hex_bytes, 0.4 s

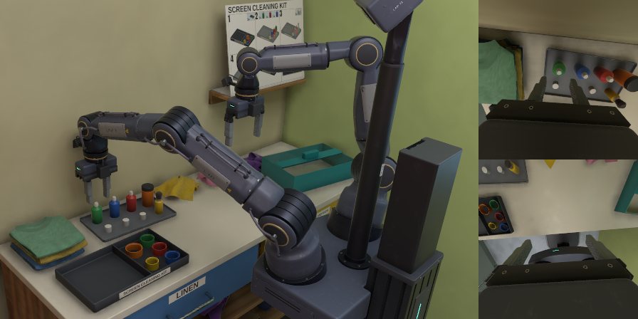R 50 562 1393, 0 100 0, 69 0 72, 110. L -365 755 1335, 0 100 0, 68 0 73, 46. Base. Camera 854, 3 41 91, 100 -7 0

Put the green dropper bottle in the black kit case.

80080080080080080000087A80A94780080080093F800800800
